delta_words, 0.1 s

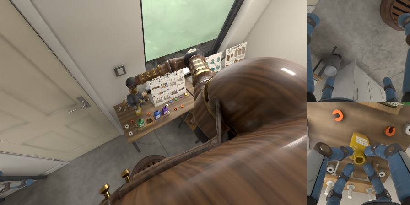R -152 787 512, 0 100 1, -100 0 0, 39, tips 0 -29 179, 30 0 179, 0 29 179, -29 0 179. L -611 539 -94, 0 100 0, 82 0 57, 195, tips 0 110 179, 110 0 179, 0 -110 179, -110 0 179. Base. Head -35 55. Camera 1732, 0 82 57, 100 0 0

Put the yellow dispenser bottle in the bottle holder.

R down 5 near 1 tipaway 0 close 10t500505500i495500500m500494500r505500500 L right 0 B500500500
